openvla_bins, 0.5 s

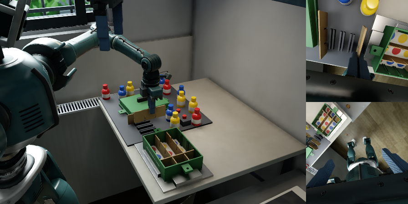R -93 -148 641, 1 87 49, -13 49 -86, 110. L -5 34 1175, 1 87 50, 41 45 -79, 2. Base. Camera 1597, -1 -87 -49

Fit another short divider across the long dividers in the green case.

128 128 128 128 128 128 255 167 162 59 129 129 129 0 128 128 128
